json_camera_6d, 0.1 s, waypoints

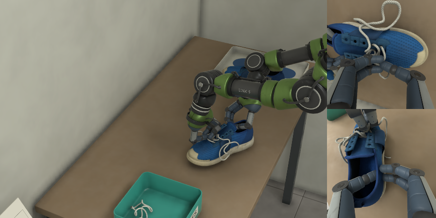R 233 64 1876, -57 80 18, -48 -50 72, 1, tips 0 -12 128, 12 5 130, -12 8 131. L 144 95 1810, 25 59 77, -75 63 -23, 0, tips 0 5 128, 12 -4 131, -12 -3 130. Base. Camera 1213, -1 -81 -59
{"right": {"position": [0.233, 0.064, 1.876], "rotation": [-0.666, -0.320, -0.674, -0.483, -0.503, 0.716], "gripper": 0.001, "thumb": [0.000, -0.012, 0.128], "index": [0.012, 0.005, 0.130], "middle": [-0.012, 0.008, 0.131]}, "left": {"position": [0.144, 0.095, 1.810], "rotation": [0.615, 0.516, -0.596, -0.746, 0.625, -0.229], "gripper": 0.000, "thumb": [0.000, 0.005, 0.128], "index": [0.012, -0.004, 0.131], "middle": [-0.012, -0.003, 0.130]}, "base": [0.000, 0.000, 0.000]}

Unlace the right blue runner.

{"right": {"position": [0.238, 0.069, 1.881], "rotation": [-0.656, -0.321, -0.683, -0.494, -0.502, 0.710], "gripper": 0.000, "thumb": [0.000, 0.003, 0.119], "index": [0.012, -0.005, 0.124], "middle": [-0.012, -0.006, 0.122]}, "left": {"position": [0.144, 0.091, 1.806], "rotation": [0.599, 0.480, -0.641, -0.745, 0.628, -0.225], "gripper": 0.000, "thumb": [0.000, -0.010, 0.116], "index": [0.012, 0.010, 0.122], "middle": [-0.012, 0.008, 0.123]}, "base": [0.000, 0.000, 0.000]}
